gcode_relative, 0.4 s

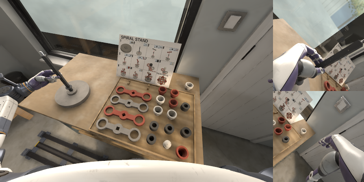R 304 -450 349, 0 0 -100, 100 0 0, 96, tips 15 -12 123, 21 106 124, 4 106 125, -13 107 122, -28 104 102. L 557 446 181, 12 -99 -2, -99 -12 4, 11, tips 15 -34 127, 23 -59 124, 7 -60 125, -10 -40 59, -21 -40 53. Base. Head 0 52. Camera 125 0 593, 62 0 -79, 0 -100 0

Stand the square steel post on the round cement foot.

T2 G91 G1 X0.5 Y-0.6 Z-5.2 A0.0 B0.0 C0.0 S0.0
